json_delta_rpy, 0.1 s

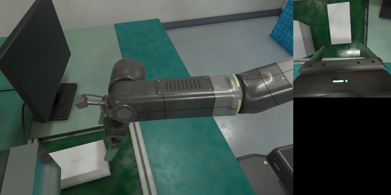R 768 -206 903, 37 2 -93, 5 -100 0, 110. Camera 718 93 1411, -15 -63 -76, -97 23 0

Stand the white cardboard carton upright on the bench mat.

{"arm": {"position": {"x": 18.6, "y": 3.1, "z": -10.5}, "rotation": {"roll": 0.3, "pitch": -0.2, "yaw": 0.2}}}
